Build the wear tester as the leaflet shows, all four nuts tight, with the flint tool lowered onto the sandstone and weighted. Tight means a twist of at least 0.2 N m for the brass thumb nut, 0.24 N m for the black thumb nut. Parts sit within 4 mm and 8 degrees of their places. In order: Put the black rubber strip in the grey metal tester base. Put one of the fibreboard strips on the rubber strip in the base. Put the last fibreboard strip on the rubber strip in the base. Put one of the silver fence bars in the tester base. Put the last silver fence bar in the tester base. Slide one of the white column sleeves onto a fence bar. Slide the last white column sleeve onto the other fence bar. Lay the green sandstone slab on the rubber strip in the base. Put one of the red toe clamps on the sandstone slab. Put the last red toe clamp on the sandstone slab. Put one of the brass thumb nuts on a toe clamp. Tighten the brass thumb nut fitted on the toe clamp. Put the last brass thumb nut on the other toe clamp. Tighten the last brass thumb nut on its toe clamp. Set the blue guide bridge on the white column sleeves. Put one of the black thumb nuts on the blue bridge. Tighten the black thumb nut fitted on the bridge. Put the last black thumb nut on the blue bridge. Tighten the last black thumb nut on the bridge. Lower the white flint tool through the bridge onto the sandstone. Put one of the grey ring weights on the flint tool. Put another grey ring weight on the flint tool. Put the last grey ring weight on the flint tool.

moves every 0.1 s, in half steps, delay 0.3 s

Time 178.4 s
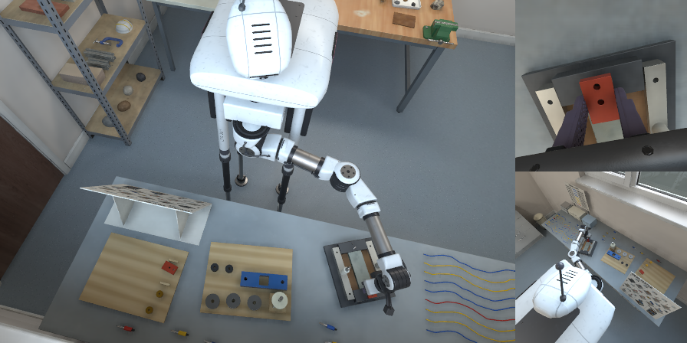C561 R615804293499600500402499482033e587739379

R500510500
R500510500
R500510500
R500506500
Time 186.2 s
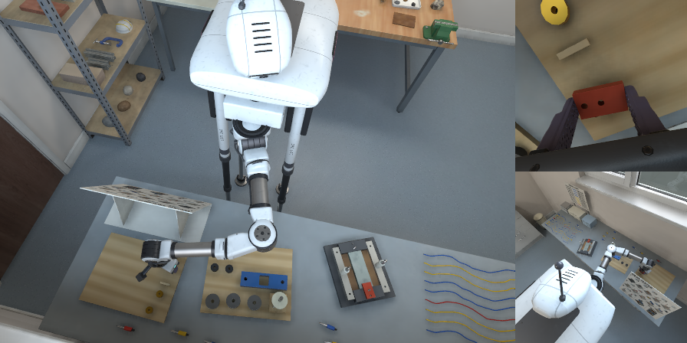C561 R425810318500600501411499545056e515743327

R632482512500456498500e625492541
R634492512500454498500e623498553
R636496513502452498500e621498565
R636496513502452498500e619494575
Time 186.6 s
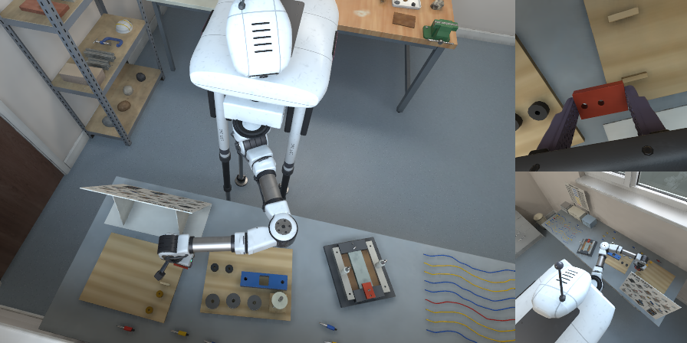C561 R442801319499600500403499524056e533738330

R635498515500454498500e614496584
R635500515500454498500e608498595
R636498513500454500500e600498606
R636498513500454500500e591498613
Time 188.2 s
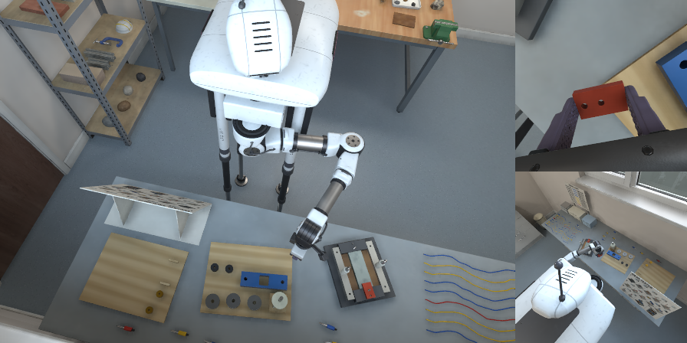C561 R554798329500600499454500411056e595735410

R632500512498454498500e498504534
R624498513498458498500
R608500510500462498500
R582502508500472500500
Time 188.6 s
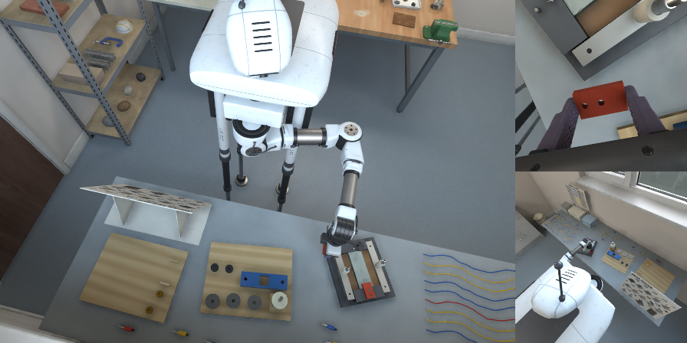C561 R582797331500600500485500401056e595736421

R558506504500480500500
R530512501
R510518500500496498500
hold
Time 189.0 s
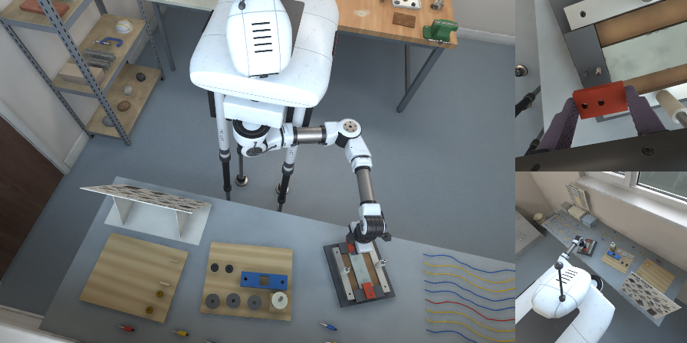C561 R604797333500600499513499401056e595736424

hold
hold
R500500500
R500502498
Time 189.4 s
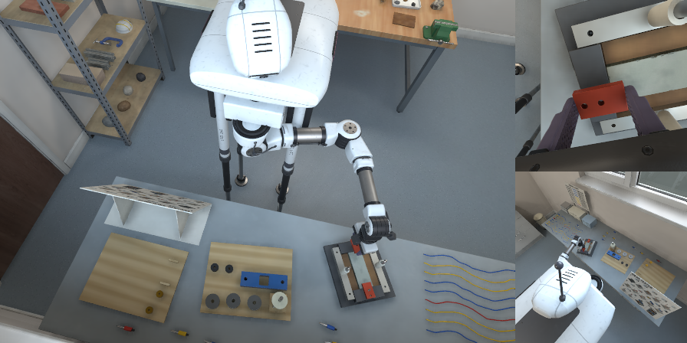C561 R608800334501600500518499402056e595737424

R500504498498500500500
R500508498
R500510500
R500512500
R500512500
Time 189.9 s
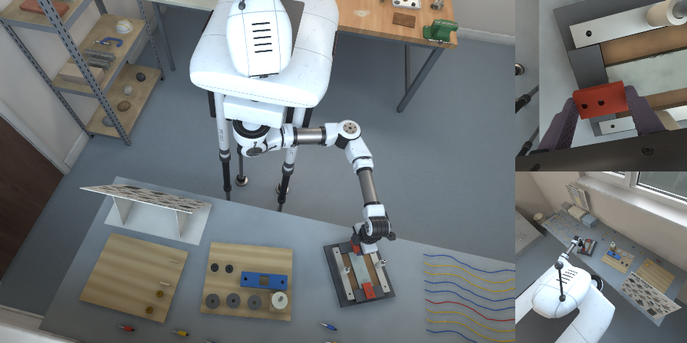C561 R608801333501600499517498402056e595737424

R500512500
R500510500
R500512500
R500512500
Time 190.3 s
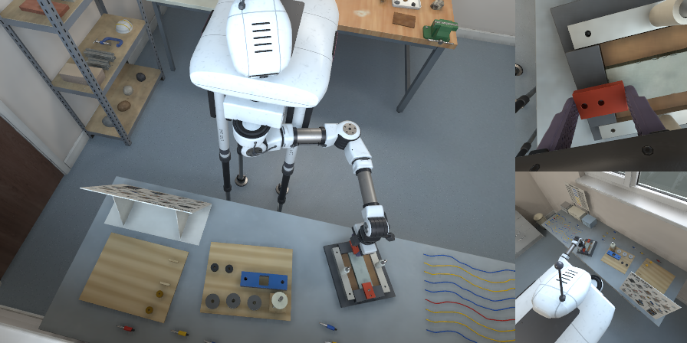C561 R608803333501600498517498402056e595738424

R500512500
R500510500
R500512500
R500512500
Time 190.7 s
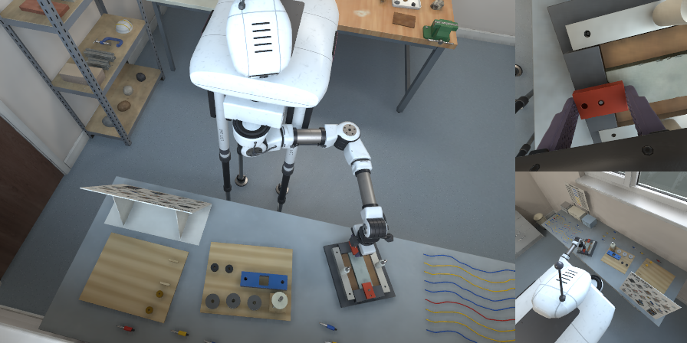C561 R608806333501600499517498402056e595740424

R500508500
hold
hold
R500500502500500500515
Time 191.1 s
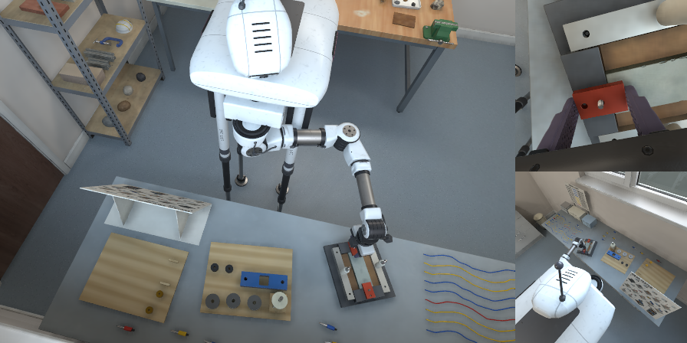C561 R608808333501600498517498402056e595741424

R500500502500500500513
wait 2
R500498498
R492482497500502500500
R479464494500504500500
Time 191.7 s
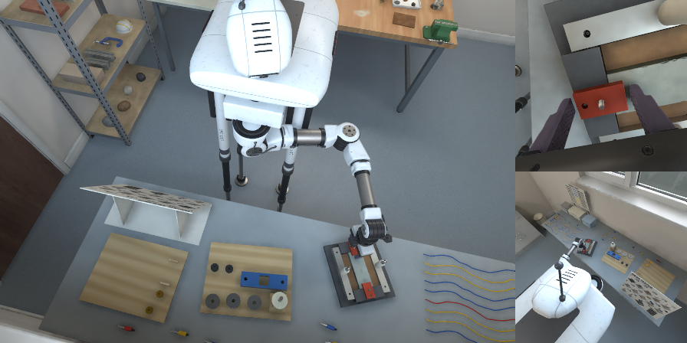C561 R608808333501600498517498402071e595741424

R443462488500510500500
R408470481500518500470
R381484474500522500500
R371492470502524500500
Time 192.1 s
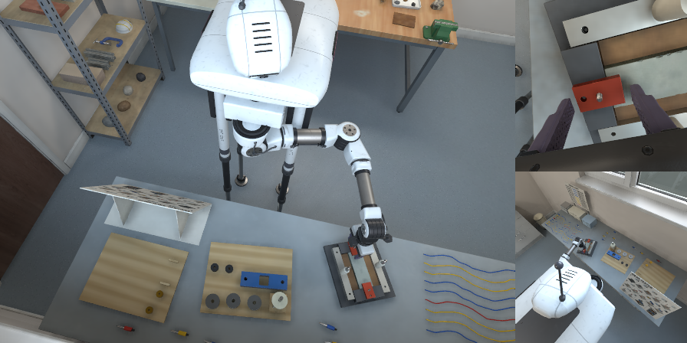C561 R607805333501600498516498401069e595739424

R369498470502524500500e502504452
R369500472500524502500e499506445
R369502472500524502500e497506435
R369500472500524502500e493502424
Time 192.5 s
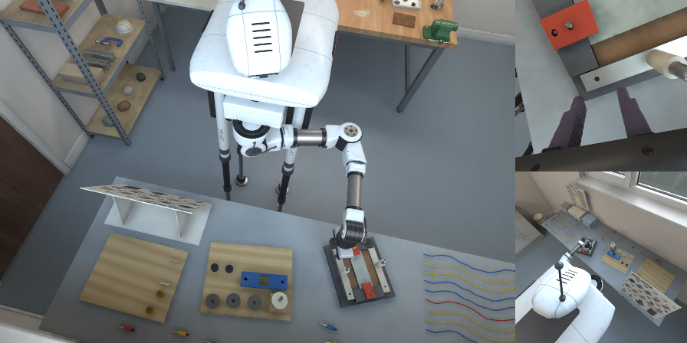C561 R584800328501600499502499400039e595736419

R369502472502524500500e487506411
R367502470500524500500
R367504470500524502500
R369504472500524502500
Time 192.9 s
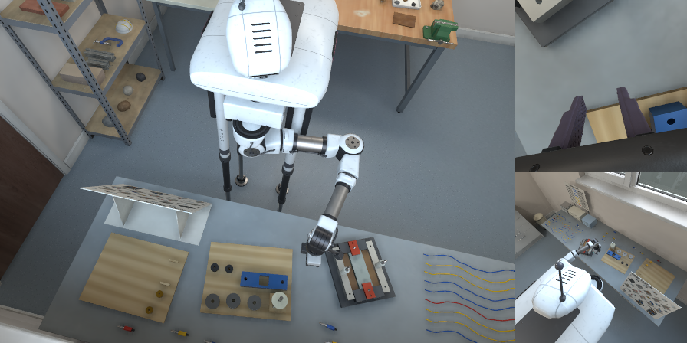C561 R557801322501600499485499401039e594737406

R369502472500524500500
R369500472500524500500
R369500472500524500500
R369502470500524502500
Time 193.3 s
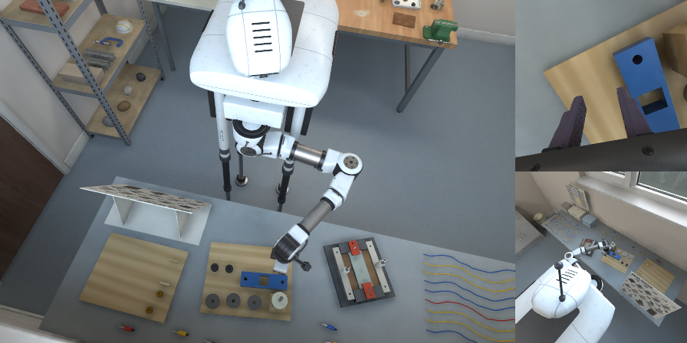C561 R530801316500600499468499405039e590738385

R369502472500524502500e422512400
R369502472500524502500
R369502472500524500500
R369502470500524500500
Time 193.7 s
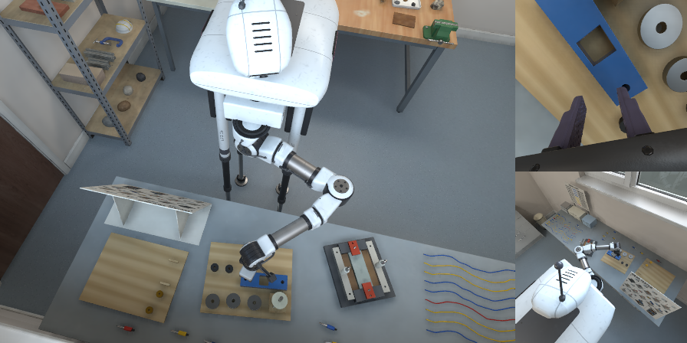C561 R502801311500600499452500412039e577738362

R367502472500524502500
R367502472500524502500
R369502472498524502500
R369500470498524500500
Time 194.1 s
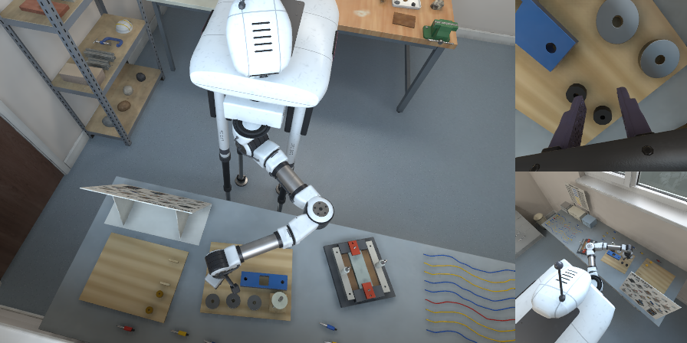C561 R475802305500600500437500422039e557739343

R369500470498524500500
R373502471500522502500
R389502475500520502500
R406500478498518502500
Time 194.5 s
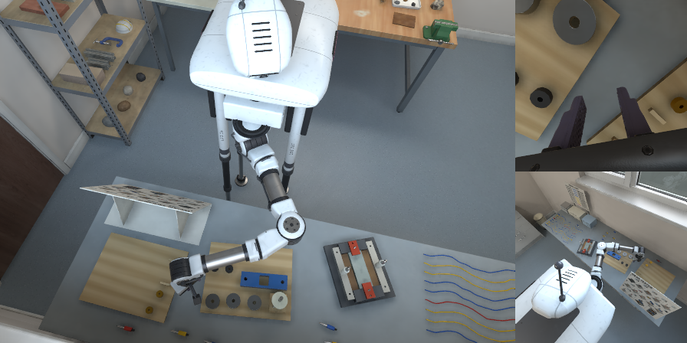C561 R447802299500600500425500434039e533739330

R432500483498512502500
R458500487498508502500
R481500493
hold
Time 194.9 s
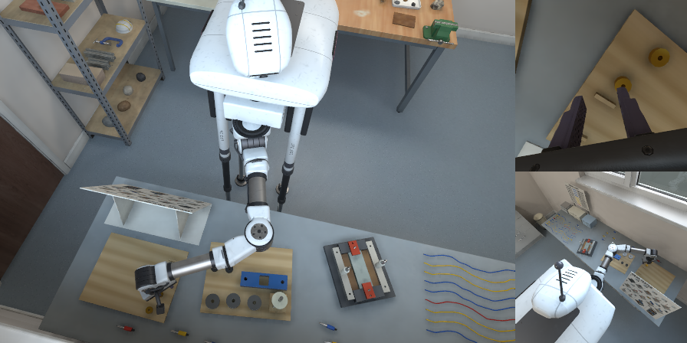C561 R424802295500600500416500446039e509739326

hold
hold
hold
R500518500500512498504
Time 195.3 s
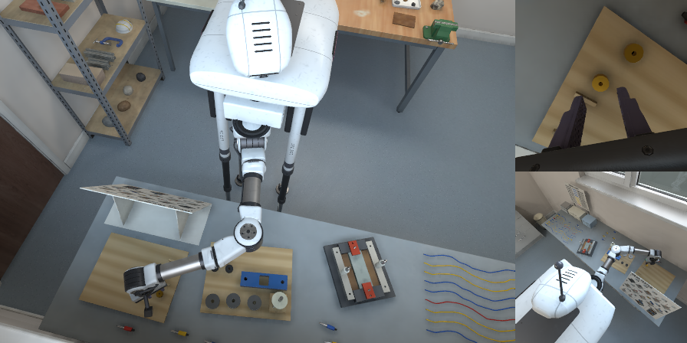C561 R418802293499600500414499449039e503739326

R500538500500526498500
R500554500502532500500
R500558500502532500500
R500550500500520500500
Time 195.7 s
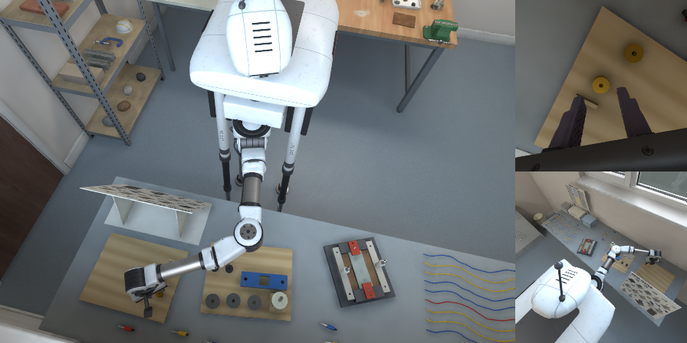C561 R418805293500600500411500454039e503740326

R500536500e496522501
R500516500500502500500e500516502
R500506502
hold
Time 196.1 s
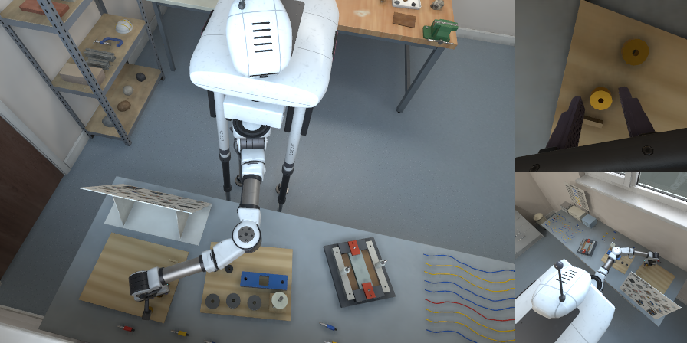C561 R418815293500600500404500470043e502745326

R500500500500500500460
R500500500500500500460
R500500500500500500460
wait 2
R500500500500498500470
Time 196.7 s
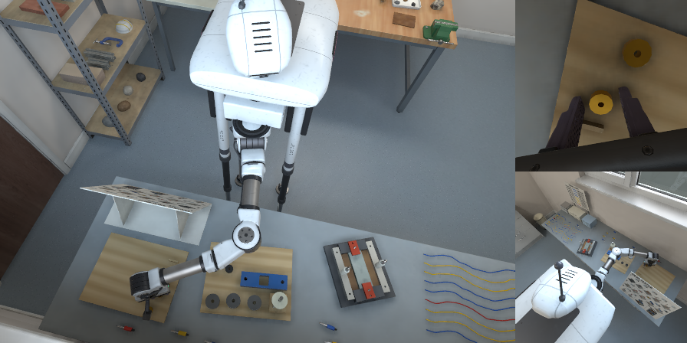C561 R418817293500600501404500471043e502747326

hold
hold
R500496500
R500486500
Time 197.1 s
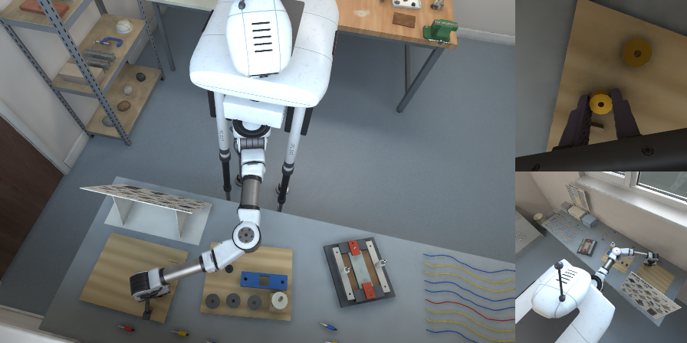C561 R418817293500600501404500471025e502747326

R500474498
R500472498
R500478500
R500488502
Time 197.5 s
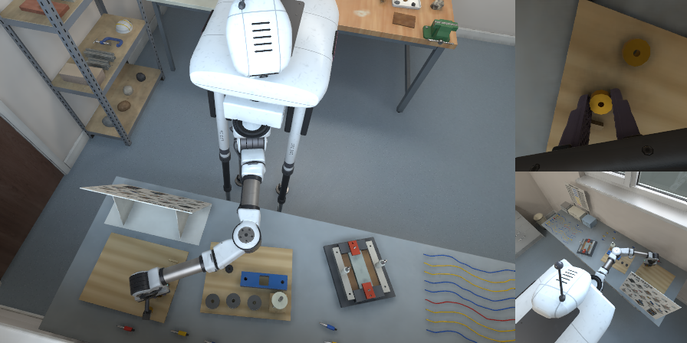C561 R418815293500600501404500470024e502747326

hold
hold
hold
R502474500
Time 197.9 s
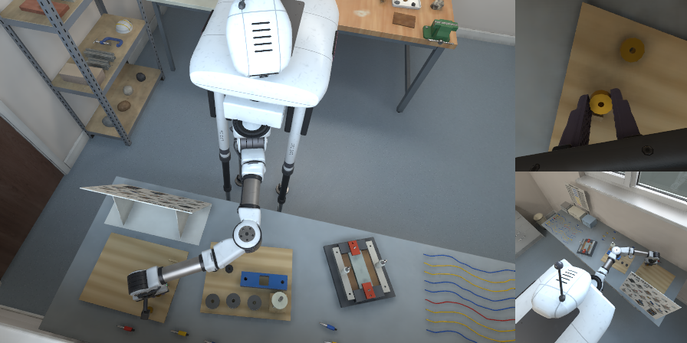C561 R418811293500600501404500470024e502745326

R504444499
R511408498500496500500
R520388501500492500500
R542380501500484500500
R563386500500478500500
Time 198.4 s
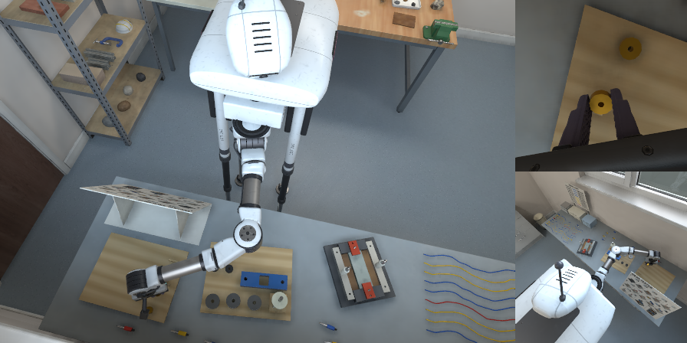C561 R418806293500600500404500470024e503742326

R589408499500468500500
R609432500502460498500
R626462501502454498500
R634482500500452500500e616496532
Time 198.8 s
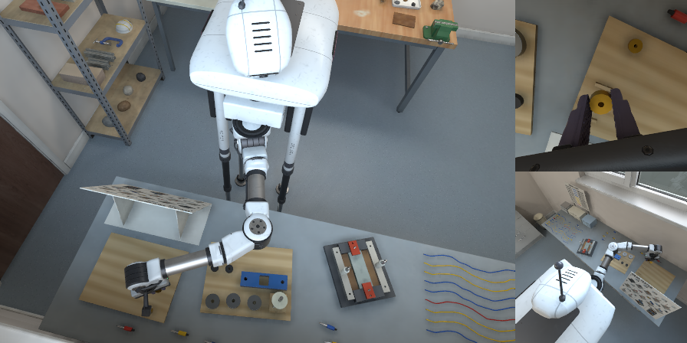C561 R426783293499600500408499461024e511730326

R636494500500450500500e617504540
R636498500502450500500e612504547
R636498500502450498500e603500552
R636498500500452498500e600498559
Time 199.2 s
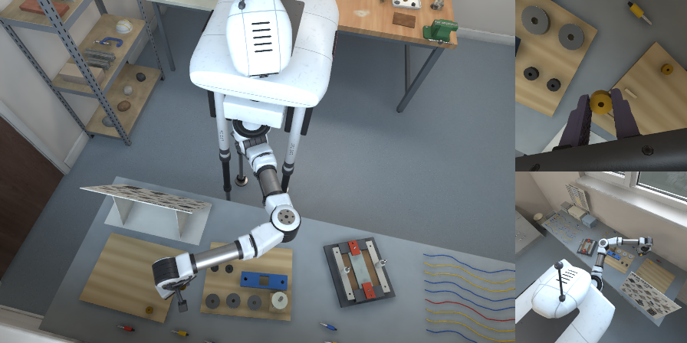C561 R451773293500600499424499435024e533725331

R635496502500452500500e593498564
R635496502500450500500e586502567
R636496500502450500500
R636498500502452498500
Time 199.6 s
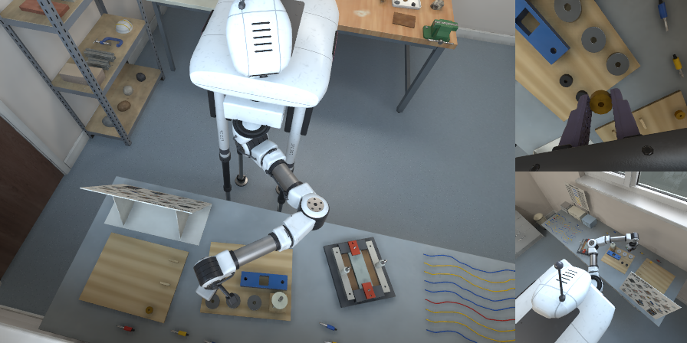C561 R479772293500600500452499412024e555725342

R636496500500452498500
R636496500500452500500
R636496500500450500500
R634496500500450500500e540504562
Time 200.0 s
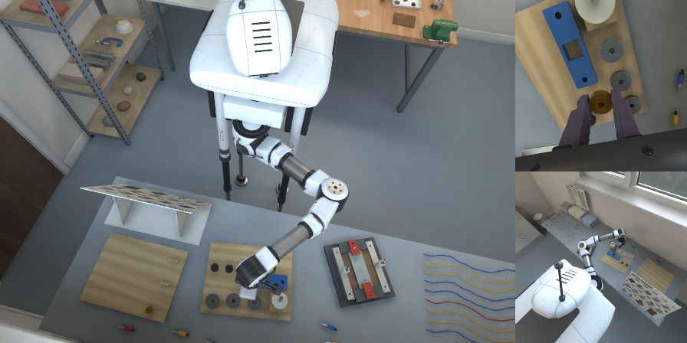C561 R507771293499600500485500401024e571725356

R634496500500452498500e535504559
R636496500500452498500
R636496500500452498500
R636496500498450500500
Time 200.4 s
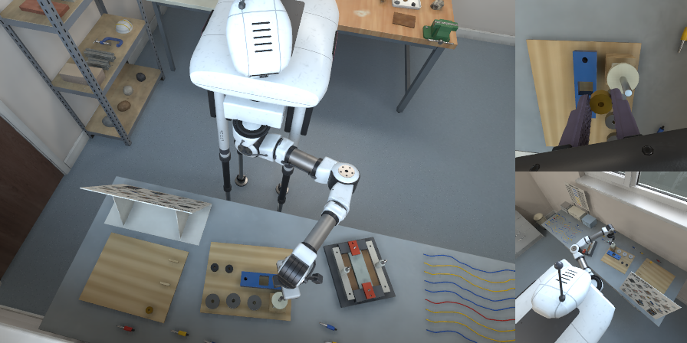C561 R535770293499600500521500402024e582725370

R634496500498450500500
R634496500500452500500
R634498500500452498500
R633502502498452498500
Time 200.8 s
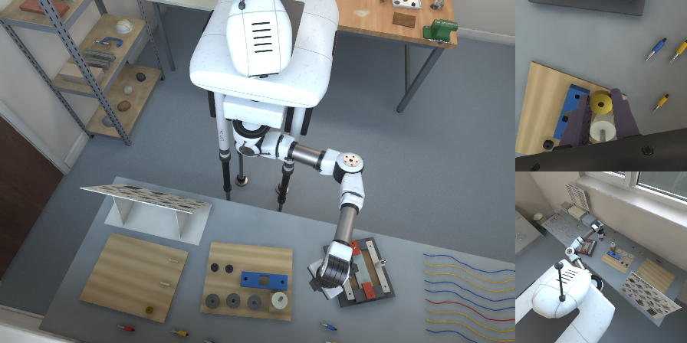C561 R563770293499600500553500415024e587725380

R630520501498452498500
R622542500500456500500
R602574499500464500500
R575598498500472498500
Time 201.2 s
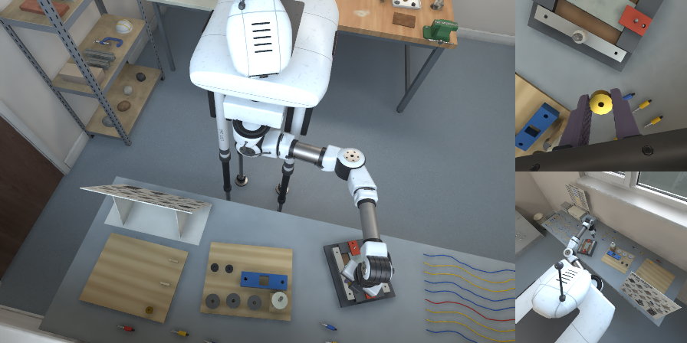C561 R591769293499600499579500439024e588724383

R545604499498484498500
R521594497498492498500
R507570497
R500546498500500500500e498530498
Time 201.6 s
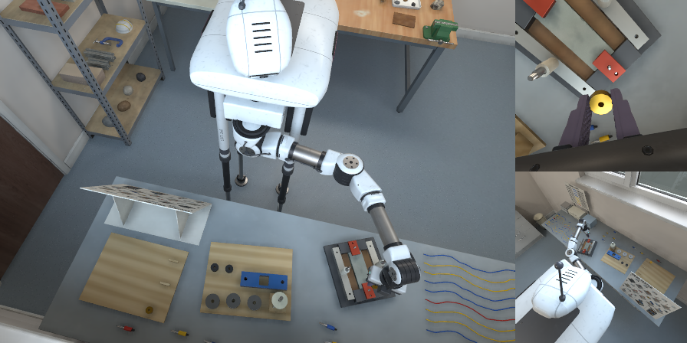C561 R613783293499600500593501463024e588730381

R498524500
hold
hold
hold
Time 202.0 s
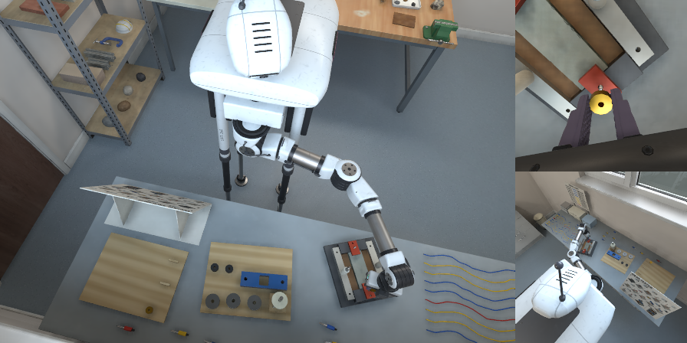C561 R616798293500600499594500466024e588738380

hold
R500502500
R498506500
R498510500
R500510498
R500510500
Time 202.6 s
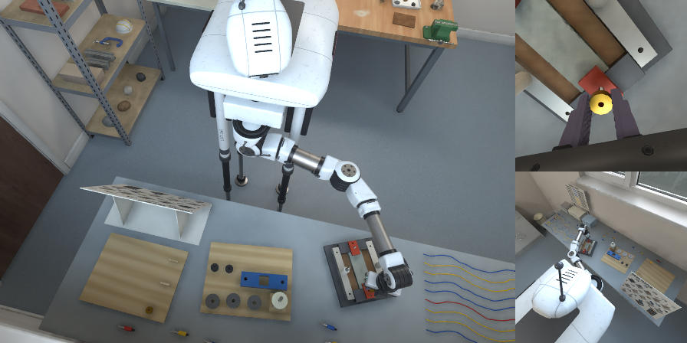C561 R615799293500600499594500466024e588739380

R500510500
R500510500
R500510500
R500510500
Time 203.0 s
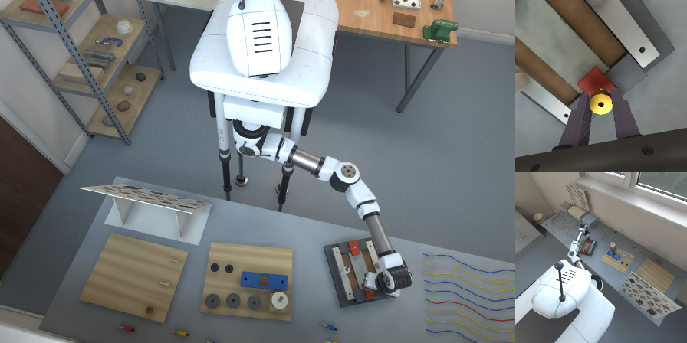C561 R615801293500600499594500466024e587740380

R500512500
R500510500
R500506500
R498502500
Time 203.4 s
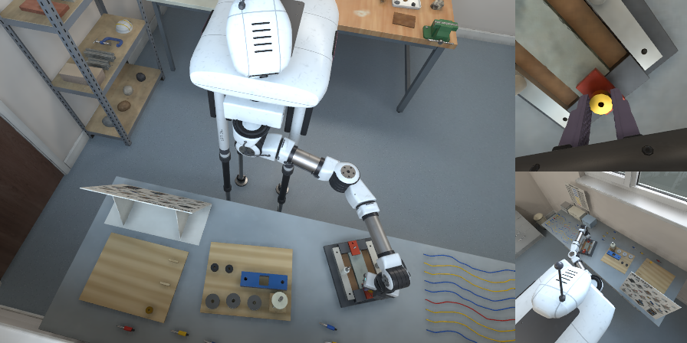C561 R615803293500600499594500466024e587741380

hold
hold
R498502500500534500500
R498502500500570500500
R498502500500598500500
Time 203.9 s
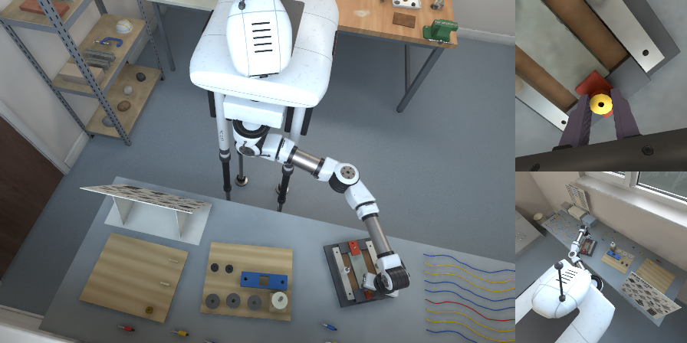C561 R616805293500600499594500466024e587742380

R498502500500614500500
R498502500500622500500
R498502500502624500500
R498502500502624500500
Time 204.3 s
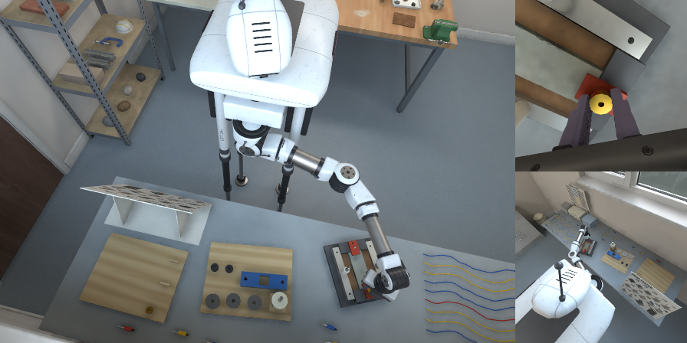C561 R616805293500600499573500431024e587742380

R498502500500624500500
R498502500500626500500
R498502500500626500500
R498502500500624500500
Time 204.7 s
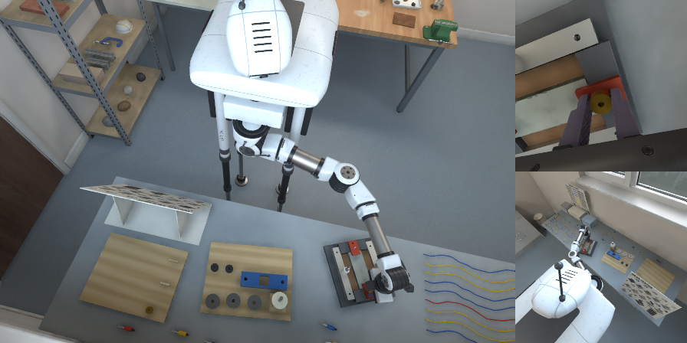C561 R616805293500600499495499400024e587741379

R498502500502624500500
R498502500502624500500
R498502500500624500500
R498502500500624500500
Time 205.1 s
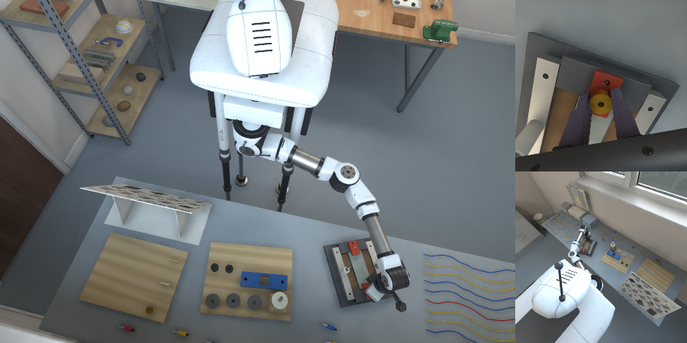C561 R616805293500600499420499440024e587741380

R498502500500624500500
R498502500500624500500
R498502500500624500500
R498502500500624500500
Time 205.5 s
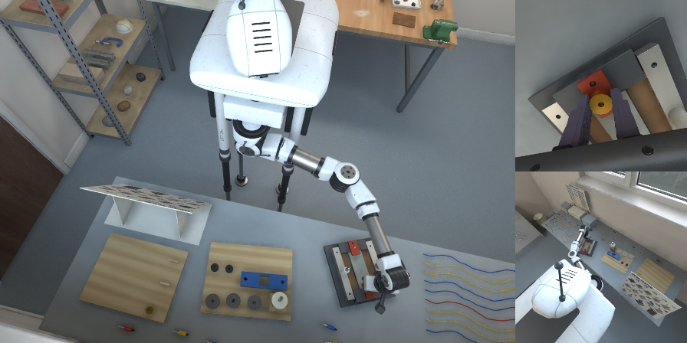C561 R616805293500600499403500524024e587740379

R498502500500624500500
R498502500500624500500
R498502500500624500500
R498502500500624500500
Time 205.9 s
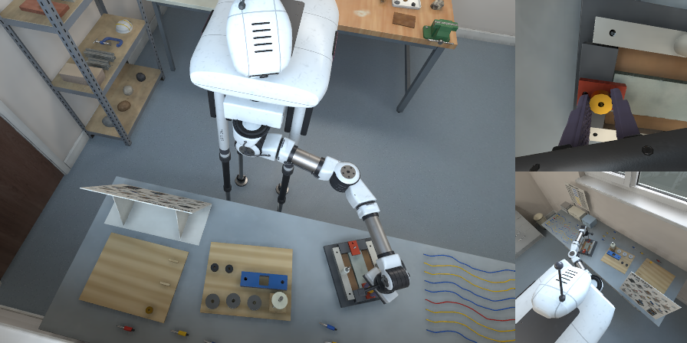C561 R616805293499600499457501590024e587740379

R498502500500620500500e500508500
R498502500500608498500
R498504500500588500514
R498502500500548500510
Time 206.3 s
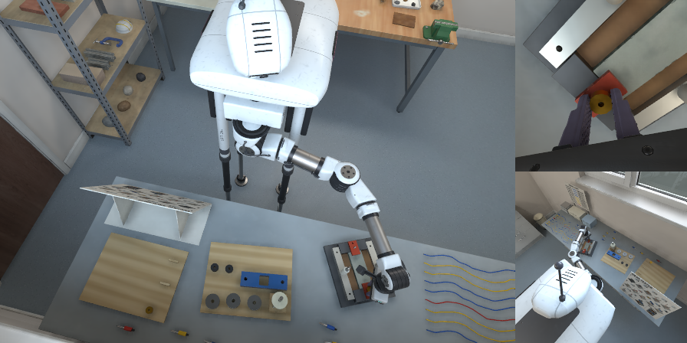C561 R616805293499600499542501591024e587740379

R498502500502506500500
R500502500500462500500
R500500500500430500500
R500500500500402500500
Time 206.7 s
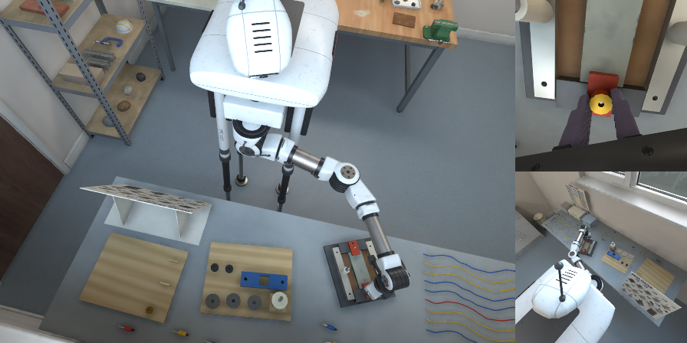C561 R615805293499600499586501551028e587741379

R500500500500386500500
R502500500500378500500
R500500500500378500500
R500500500500376500500
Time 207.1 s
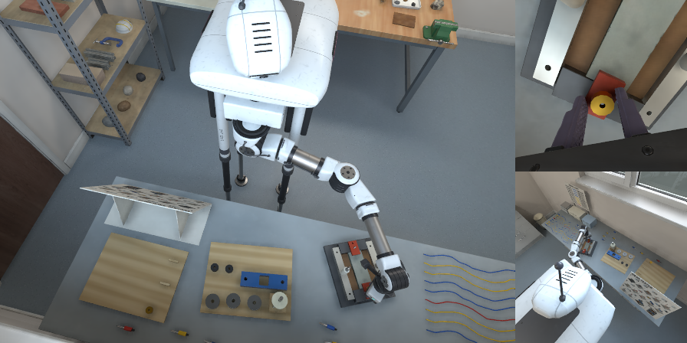C561 R615805293499600500556501583034e587741379

R500500500500376500500
R500500500500376500500
R500500500500376500500
R500500500500376498500e499506504
